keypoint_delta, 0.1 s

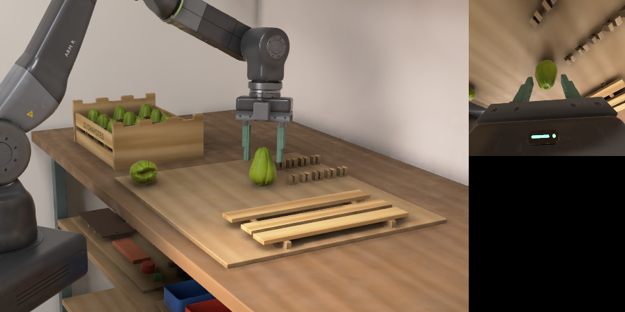R 64 432 1550, -1 99 -12, 98 -1 -20, 57. Camera 505, 0 27 96, 100 -1 0

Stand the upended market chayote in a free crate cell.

R498498489517502551486503499
